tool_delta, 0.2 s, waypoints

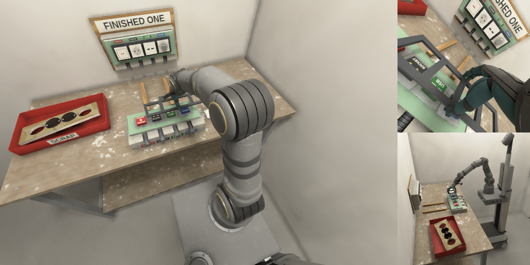R -105 512 531, 1 100 0, -34 0 94, 76, tips 13 -5 104, 20 84 105, 6 84 105. Base. Camera 642, 0 82 57, 100 0 0

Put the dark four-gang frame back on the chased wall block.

R561495502500501500485t502520502i499488501m500492500
